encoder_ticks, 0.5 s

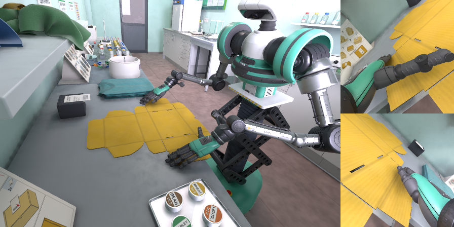R joints -1 17 2 119 19 -64 -2, 475 -242 754, 11 1 -99, 98 16 11, 30, tips 55 104 74, 27 143 96, 4 155 100, -18 146 96, -39 121 88. L joints -2 40 -11 121 19 -57 25, 463 244 752, 12 -1 -99, -99 10 -12, 96, tips 122 -1 32, 26 -144 96, 4 -156 98, -18 -146 96, -39 -121 87. Torso joints 225. Base. Camera 733 662 1244, -31 -81 -50, -95 32 7
2033,2237,2066,3397,2265,1314,2020,30,55,104,74,27,143,96,4,155,100,-18,146,96,-39,121,88,2023,2507,1926,3425,2262,1401,2338,96,122,-1,32,26,-144,96,4,-156,98,-18,-146,96,-39,-121,87,225,0,0,2048

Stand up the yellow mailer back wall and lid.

2066,2244,2065,3413,2270,1248,2034,23,55,105,74,27,143,97,4,140,114,-18,145,98,-40,122,86,2053,2522,1931,3444,2301,1347,2331,95,122,-1,32,28,-143,98,5,-152,103,-17,-145,97,-39,-121,88,225,0,0,2048
